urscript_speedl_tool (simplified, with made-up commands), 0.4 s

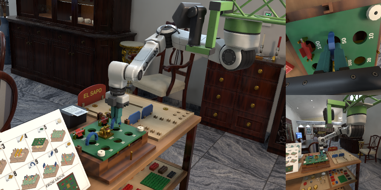R -72 590 1261, 0 100 0, 84 0 -54, 11. Base. Camera 720, 3 35 94, 100 -8 0

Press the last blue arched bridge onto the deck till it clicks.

speedl(in_tool([-0.001, 0.001, 0.021, 0.00, 0.00, 0.00]), a=5)
rq_move(254)
set_base([0.000, 0.000, 0.000])
